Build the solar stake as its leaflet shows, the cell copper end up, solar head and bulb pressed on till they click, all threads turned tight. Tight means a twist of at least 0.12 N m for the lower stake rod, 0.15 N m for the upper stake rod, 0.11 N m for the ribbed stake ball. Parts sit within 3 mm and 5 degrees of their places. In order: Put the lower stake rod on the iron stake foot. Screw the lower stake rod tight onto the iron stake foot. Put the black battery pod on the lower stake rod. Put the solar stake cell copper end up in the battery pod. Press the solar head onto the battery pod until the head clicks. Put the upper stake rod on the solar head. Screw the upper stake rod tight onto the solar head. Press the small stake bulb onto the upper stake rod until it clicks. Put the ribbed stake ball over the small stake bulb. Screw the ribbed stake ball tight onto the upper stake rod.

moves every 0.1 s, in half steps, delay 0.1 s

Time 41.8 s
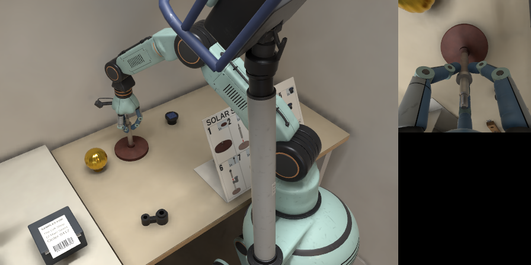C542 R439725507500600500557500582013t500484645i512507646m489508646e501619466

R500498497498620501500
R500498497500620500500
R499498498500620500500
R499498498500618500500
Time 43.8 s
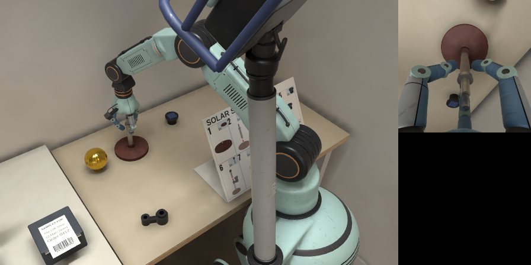C542 R438725507500600501441499581028t500478646i519511646m481511647e501618466

R500502500500380500500
R500500500500380500500
R500500500500380500500
R500500500500382500500
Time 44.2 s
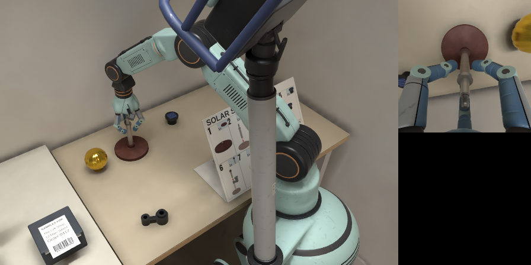C542 R439725507500600500400500493028t500478646i519511646m481511647e501618466

R500500500500380500500
R500500500500382500500
R500500500500380500500
R500500500502380499500
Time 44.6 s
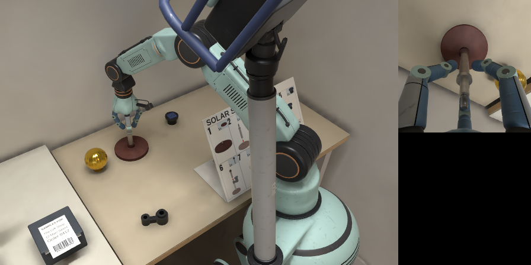C542 R439725507500600500443500418028t500478646i519511646m481511647e501619466

R500500500502380499500
R500500500500380500500
R500500500500380500500
R500500500500382500500
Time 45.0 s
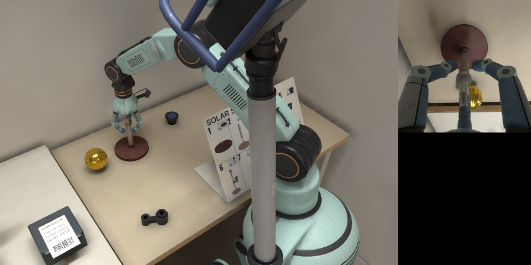C542 R439725507500600500518500402028t500478646i519511646m481511647e501619466

R500500500500402500500t500510500i492495500m509495500
R500500500500450500500t500502499i498499499m504498498
Rt500503500i498499500m503498500
R500500500500498500500i496498500m504497500
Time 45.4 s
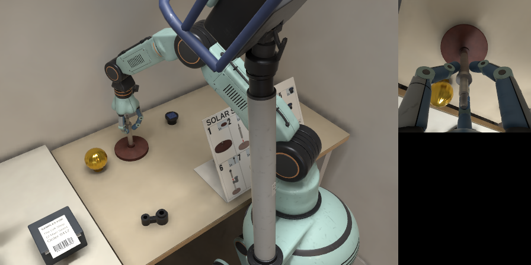C542 R439725507500600500568500427018t500482646i515509646m486508646e501619466

Rt500499501i497499501m503498501
Rt500499500i497498500m504498500
Rt500501500m502499499
Rt500505498i495497497m506497497
Rt500509497i491495495m511494494
Rt500508496i490494494
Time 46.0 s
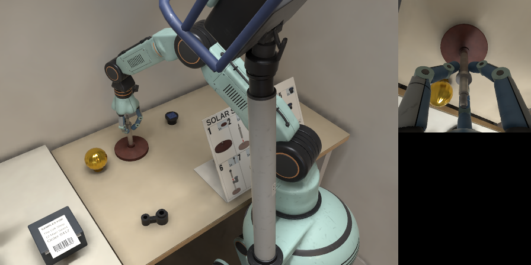C542 R439725507500600500568500427015t500483646i513508646m487507647e501619466

R500500500500522500500t500506497i493496496m509495495
R500500500500568500500
R500500500500606500500t500505498
R501500502500616500500t500506498i491496496m509494495
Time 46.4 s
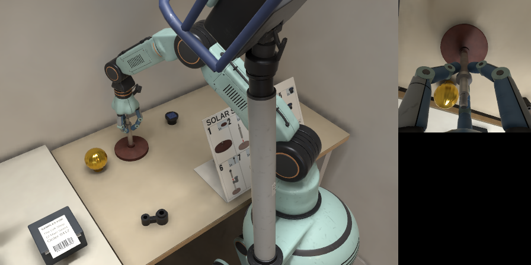C542 R438725507500600500549500413013t500484646i513507646m488507646e501619466

R501500502500620500500t500507497i490495495m510493494
R501500502500620500500t500508496i488495494m511492493
R501500502500620500500
R503500500500620500500
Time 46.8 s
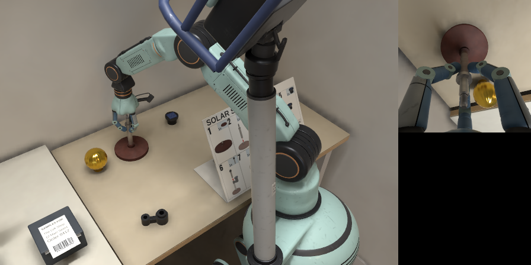C542 R438725507500600500464500407013t500485646i512507646m488507646e501619466

R503498500500620500500i489494494
R503498500500620500500
R502500499500618500500
R502500499500620500500
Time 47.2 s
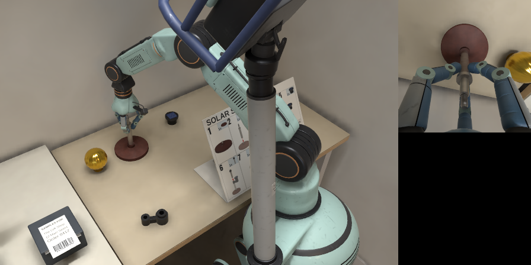C542 R438725507500600501402500480013t500485645i512507646m488508646e501619466

R502498499500622500500
R502498499498618501500
R502500499498618501500
R502500499500620500500
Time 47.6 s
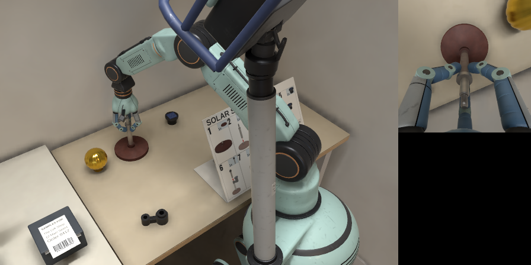C542 R438725507500600500417500556013t500485645i512507646m488508646e501619466

R502498499500620500500
R502498499500618500500
R502500499500618500500
R500500497500620500500t500507497i488495494m511491493
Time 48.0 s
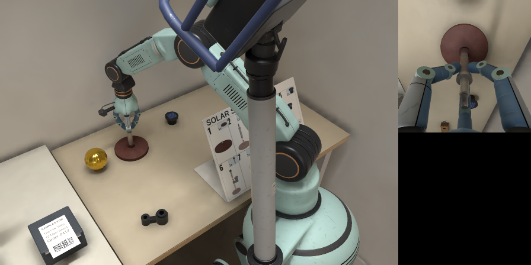C542 R438725507500600501492499600013t500485646i513507646m489508646e501619466

R500498497498620501500
R499498498498620501500
R500500500500618500500
R500500500500620500500
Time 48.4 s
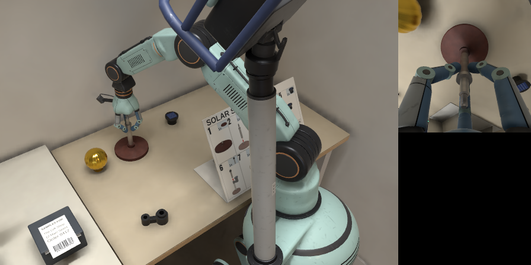C542 R439726507500600500580500561013t500485646i512507646m488507646e501619467

R499498498500622500500
R499498498500622500500
R500500500500596500500t500504498i493497497m506495497
R500500500500550500500t500501500i499500500m501500500
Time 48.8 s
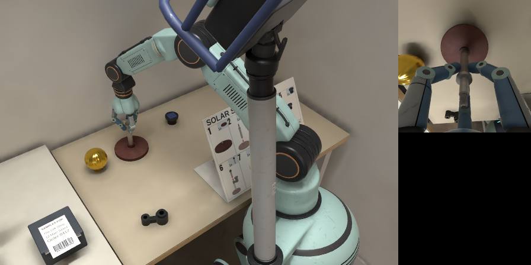C542 R439726507500600500599500486013t500485646i512507646m488507646e501619467

R498498501500492500500t500498500i502501500m498501500
R498500501500434500500t500496500i503502500m497502500
R500500500501394502500t500494500i505503500m494503500
R500500500501382502500t500496500i505503500m494503499
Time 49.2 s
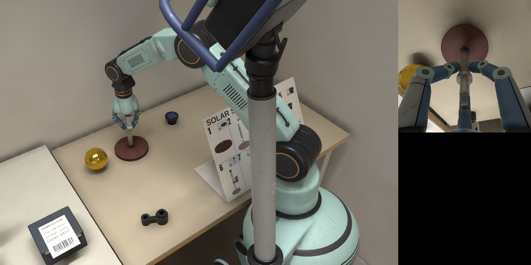C542 R438725507500600500599500486018t500482646i514509646m486508647e501619467

R500500500500380500500m496502500
R500500500500378500500t500499500
R500500500500380500500
R500500500502380499500
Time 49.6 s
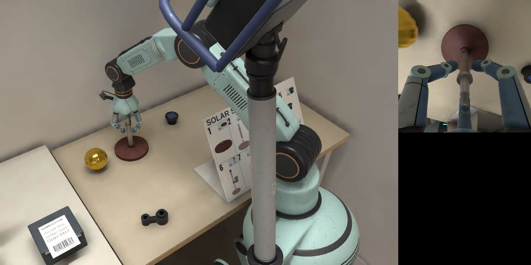C542 R438725507499600500564501577028t500478646i519511646m481511646e501619467

R500500500500382500500
R500500500500382500500
R501500502501382502500
R500500500501382502500
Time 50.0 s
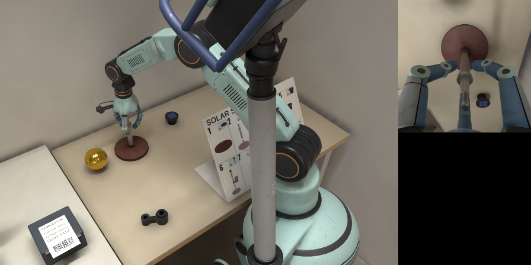C542 R438725507500600500481500598028t500478646i519511646m481511646e501619467

R500500500500378500500
R500500500502380499500
R500500500502382499500
R500500500500382500500
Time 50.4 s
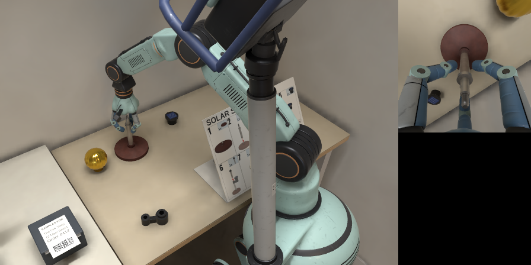C542 R438725507499600500417499556028t500478646i519511646m481511646e501619467

R500500500500378500500
R500500500500380500500
R500500500502382499500
R500500500503382500500
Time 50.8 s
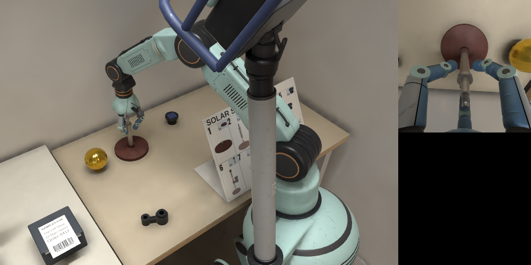C542 R438725507500600500409499459028t500478646i519511646m481511646e501619467

R500500500500380500500
R500500500500380500500
R500502500500382500500
R500500500501382502500
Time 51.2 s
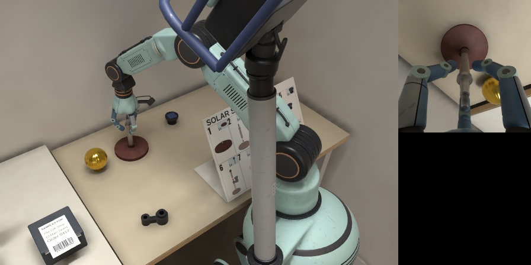C542 R438725507500600500465500406028t500478646i519511646m481511646e501619467

R500500500501382502500
R500500500503378500500
R500500500502404499500t500510500i492495500m509495500
R500500500500450500500t500502500i498498499m503498499
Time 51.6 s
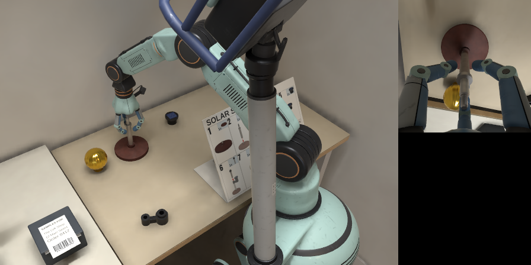C542 R438726507499600500551500414028t500478646i519511646m481511646e501619467

R500500500500484500500t500502500i498499500m502498500
Rt500504500i496498500m504497500
Rt500504501i497498501m503498501
Rt500504500i497498500m504498500
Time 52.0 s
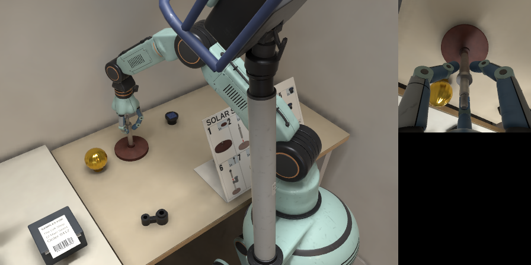C542 R438725507500600500569500428019t500482646i515509646m485508647e501619467

Rt500501499
Rt500505497i494497497m507496496
Rt500509495i490494494m512493493
R500500500500520500500t500510495i488493493m513492492
R500500500500560500500
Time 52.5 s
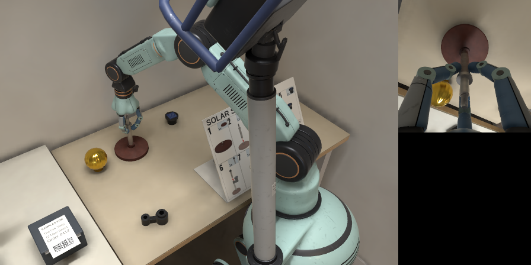C542 R438726507500600500565500424013t500485646i513507646m488507647e501619467

R500500500500592500500t500506497i492496496m508494495
R500498500500606500500t500507497
R500498500498604501500t500508497i490495495m510493495
R500500500498604501500t500509496i489495494m511492493
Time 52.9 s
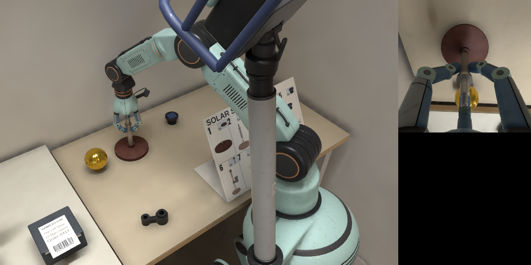C542 R438726507499600500497500400013t500485646i513507646m488507646e501619467

R500500500499604498500
R500498500499606498500
R500498500500606500500
R502498499500606500500
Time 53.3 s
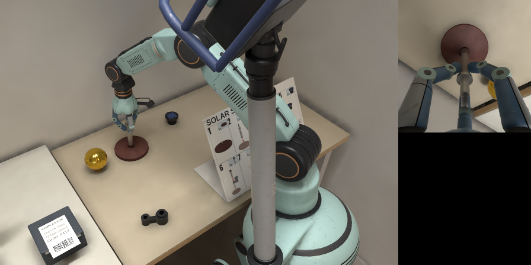C542 R438726507500600500434500425013t500485646i513507646m488507646e501619467

R502498499498604501500
R500498500498602501500
R500498500500604500500
R500498500499604498500
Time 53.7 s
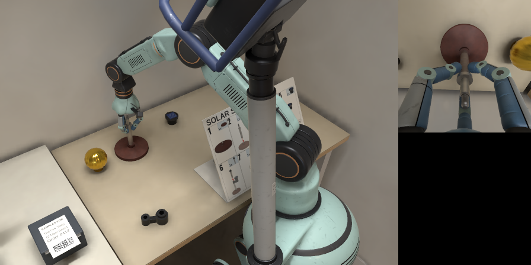C542 R438726507499600500400499493013t500485646i513507646m488507646e501619467

R500498500498606501500
R500498500498604501500m511491493
R500498500500604500500
R500498500500604500500
